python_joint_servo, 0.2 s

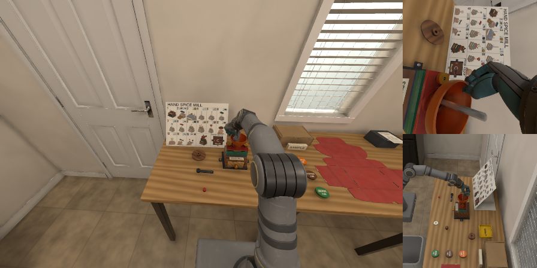R joints -11 26 -13 81 23 36 -68, 623 28 185, 26 -36 -90, 70 71 -8, 0, tips 13 35 103, 20 44 105, 5 43 104. Torso joints 538. Base. Camera 26 165 662, 78 5 -63, 6 -100 0
arm.servo_j([-0.191, 0.445, -0.225, 1.417, 0.394, 0.632, -1.183])
arm.gripper.move(0.000)
arm.move_thumb(0.013, 0.035, 0.103)
arm.move_index(0.020, 0.044, 0.105)
arm.move_middle(0.005, 0.043, 0.104)
torso.move(0.538)
base.move(0.000, 0.000, 0.000)

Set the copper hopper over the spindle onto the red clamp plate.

arm.servo_j([-0.188, 0.448, -0.224, 1.422, 0.395, 0.627, -1.187])
arm.move_thumb(0.017, 0.070, 0.078)
arm.move_index(0.015, 0.025, 0.094)
arm.move_middle(0.004, 0.027, 0.094)
